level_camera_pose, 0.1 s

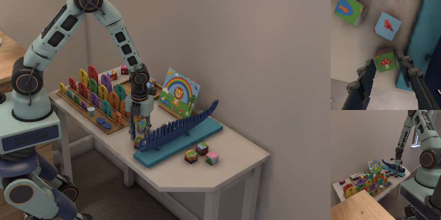R -84 1260 1710, -1 100 0, 94 1 -35, 44. Base. Camera 1312, 1 55 83, 100 -1 0
R479815677499600500594501465044 B500500500

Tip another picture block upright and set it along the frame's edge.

hold
